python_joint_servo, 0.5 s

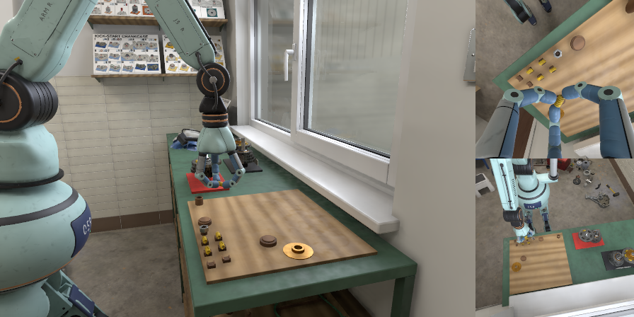R joints 9 20 122 2 30 -36, 387 -68 148, 1 0 -100, 91 41 0, 16, tips 0 -6 132, 19 10 132, -18 10 132. Torso joints 280. Base. Camera 257 -753 403, 25 93 -26, 97 -26 -2
arm.servo_j([0.165, 0.355, 2.128, 0.041, 0.522, -0.623])
arm.gripper.move(0.016)
arm.move_thumb(0.000, -0.006, 0.132)
arm.move_index(0.019, 0.010, 0.132)
arm.move_middle(-0.018, 0.010, 0.132)
torso.move(0.280)
base.move(0.000, 0.000, 0.000)

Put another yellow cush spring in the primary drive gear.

arm.servo_j([-0.181, 0.385, 2.029, -0.035, 0.594, -0.922])
arm.gripper.move(0.000)
arm.move_thumb(0.000, -0.003, 0.129)
arm.move_index(0.011, 0.006, 0.129)
arm.move_middle(-0.010, 0.006, 0.128)
